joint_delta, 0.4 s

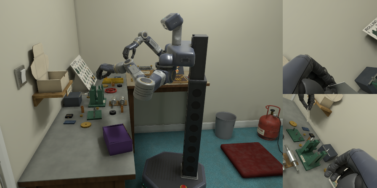R joints 76 84 -45 105 112 -86 -16, 411 -253 1096, 15 19 -97, 62 75 24, 23, tips 15 28 125, 21 66 126, 4 67 125, -12 67 121, -27 69 109. L joints 71 92 -77 130 36 -54 67, 502 170 1062, 60 -12 -79, -77 16 -61, 0, tips 16 -41 123, 21 -52 125, 4 -46 124, -13 -47 122, -28 -49 109. Torso joints 490. Base. Camera 0 1465 1466, 17 -92 -36, -98 -18 0

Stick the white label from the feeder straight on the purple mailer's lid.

R502498501499501498497501t500500500i500500500m500499500r500500500l500500500 L496501501501499496503500t500497499i500503499m500500500r500500500l500500500 B452599615
